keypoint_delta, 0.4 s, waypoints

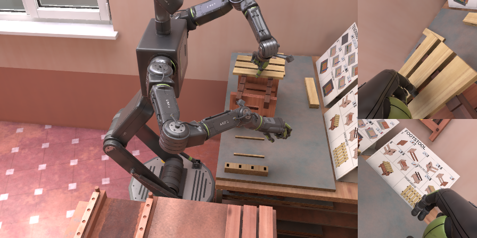R 352 1033 1072, 34 94 4, 93 -34 12, 35, tips 15 22 124, 24 72 125, 7 72 125, -10 40 66, -22 39 59. L 327 965 1439, -23 97 8, -27 2 -96, 24, tips 14 -21 124, 15 -74 125, 6 -45 62, -10 -43 55, -22 -42 51. Base. Camera 1972, -3 65 76, 100 4 0

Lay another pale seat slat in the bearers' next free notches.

R500500500t500500500i500500500r500500500l500500499 L500505500503499515495500485t501488498i501513498m500500500r500500500l500500500 B500500500
